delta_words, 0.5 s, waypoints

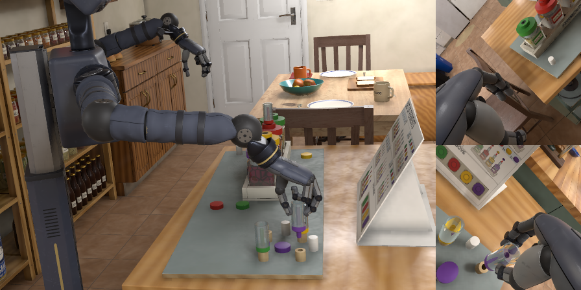R 137 535 1289, 0 100 0, 100 0 -1, 23, tips 16 28 124, 24 67 125, 6 65 125, -9 40 61, -21 40 55. L -114 384 2345, 1 100 0, -89 1 45, 56, tips 16 -11 124, 23 -82 126, 6 -82 125, -10 -40 66, -21 -39 59. Base. Camera 669, -2 28 96, 100 8 0

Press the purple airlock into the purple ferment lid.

R left 10 up 80 away 110 tipaway 0 close 15t502531487i498483494m500485493r499501496l500501497 L away 1 tipaway 0 close 1t501500500i499500500m500500500r500500500l500500500 B500500500
